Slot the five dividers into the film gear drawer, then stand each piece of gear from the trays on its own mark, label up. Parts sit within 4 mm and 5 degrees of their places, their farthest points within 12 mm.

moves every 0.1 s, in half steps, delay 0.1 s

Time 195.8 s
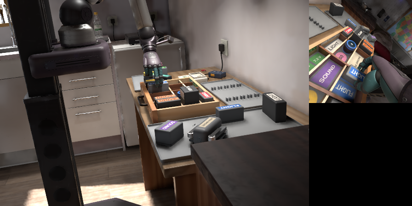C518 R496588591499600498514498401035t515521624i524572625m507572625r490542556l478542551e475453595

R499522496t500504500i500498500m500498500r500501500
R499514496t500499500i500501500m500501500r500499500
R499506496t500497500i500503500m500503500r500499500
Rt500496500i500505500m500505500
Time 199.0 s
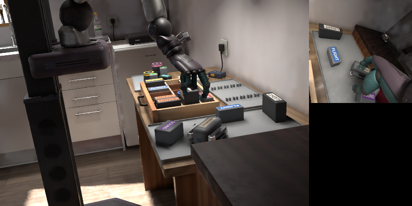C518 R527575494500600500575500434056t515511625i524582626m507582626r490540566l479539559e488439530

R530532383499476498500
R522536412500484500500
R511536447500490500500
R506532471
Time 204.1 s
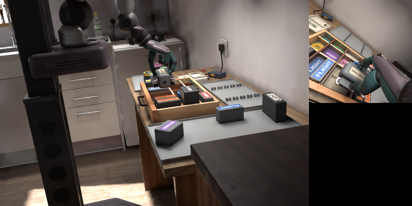C518 R501571566500600498599500512042t515517624i524574625m506575625r490543556l478542551e477432555

R493536511
R496518501
hold
hold
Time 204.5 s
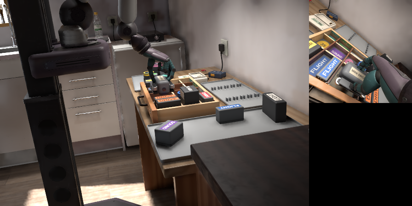C518 R500576567500600499599500514042t515517624i524574625m506575625r490543556l478542551e485438557

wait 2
R498496499
R498498499
R498506501
R496518501502500499500
R496534501
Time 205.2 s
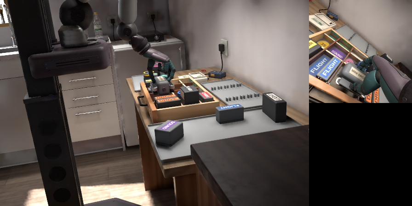C518 R500577567500600499599500514042t515517624i524574625m506575625r490543556l478542551e485438558

R498546501
R498552499
R495552497
R495542497
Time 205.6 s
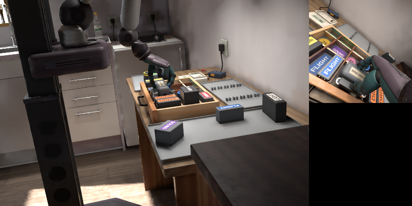C518 R500584568500600500599500514042t515517624i524574625m506575625r490543556l478542551e496449561

R495534497t500512498i500494499m500494499
R497522497t500504500i500498500m500498500
R498514499t500499500i500501500m500501500
Rt500497500i500503500m500503500
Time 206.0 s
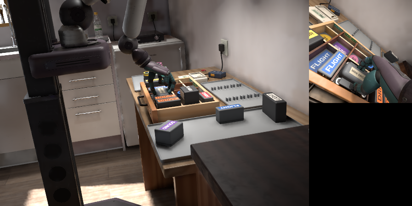C518 R500590568501600500599499514044t515516624i524575626m506575626r490543556l478542551e501456562

Rt500496500i500505500m500505500
Rm500504500
Rt500498500i500503500r500499501l500499501
Rr500499502
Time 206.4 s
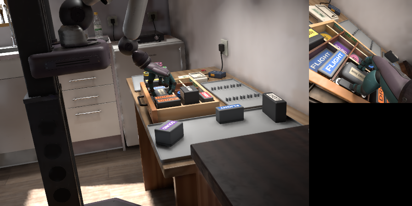C518 R500590568501600500599499514052t515512624i524580626m507580626r490543556l478542551e501456563

Rt500501500m500501500r500498506l501498505
Rr500499504l500499503
Rr500499507l501498506
R499498496
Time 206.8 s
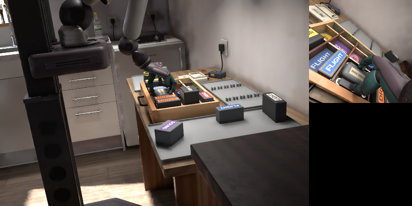C518 R500590568501600500599499514052t515513624i524580626m507581626r490541561l478540555e501456563

Rr500499504l501499504
hold
R499500496r500500501
hold
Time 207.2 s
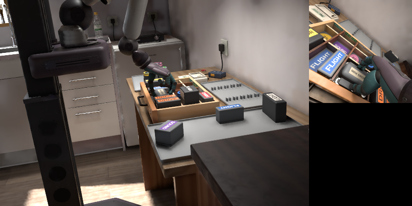C518 R500590567501600500599499514052t515513624i524580626m507581626r490540566l479539559e501456562

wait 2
R499482498
R501462498
R514432490
R531410478i500499500m500499500
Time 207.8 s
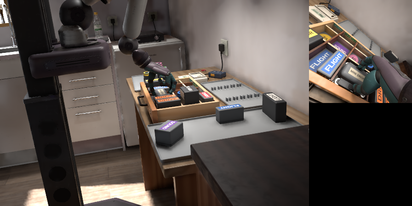C518 R500587567501600500599499514052t515513624i524580626m507581626r490540566l479539559e497451561

R563408458t500505499i500497499m500497499
R593418441500502500500t500503500i500497500m500497500
R618444426t500506500i500497500m500497500
R633466415500504500500t500500501i500500501m499500500
